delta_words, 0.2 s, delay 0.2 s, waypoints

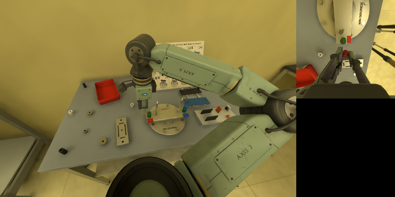R -21 351 286, -1 100 -1, 17 -1 -99, 16. Base. Head 2 45. Camera 1329, 0 71 70, 100 0 0

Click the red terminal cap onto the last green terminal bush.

R right 24 down 10 away 12 tipaway 0 close 4 B500500500
